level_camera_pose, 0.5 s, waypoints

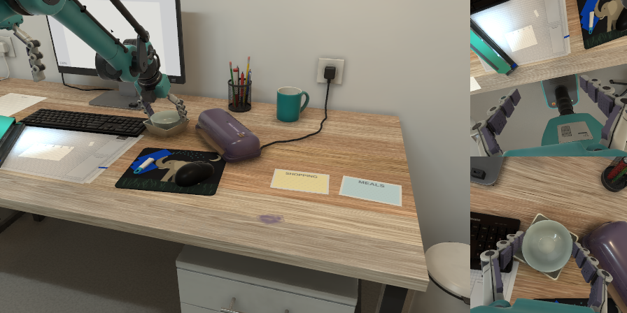R -210 471 1107, 14 87 47, 96 -1 -28, 96. L -473 258 814, 0 100 0, 96 0 -28, 116. Camera 520, 0 49 87, 100 1 0
R447618527514587547596499472096 L382564454500600500596500472116

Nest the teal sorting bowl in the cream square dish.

R448618527514587547596499472110
